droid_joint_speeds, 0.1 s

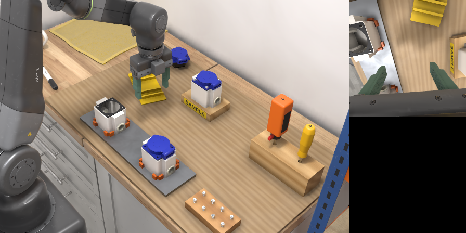R joints -14 30 91 0 59 -71, 520 44 143, 0 0 -100, 100 -10 0, 80. Torso joints 487. Base. Camera -133 -793 991, 49 56 -67, 75 -66 1

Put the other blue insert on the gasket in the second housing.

[-0.16, 0.42, -0.70, -0.01, 0.30, 0.40, 0.27, 0.000, 0.000, 0.000, 0.00]
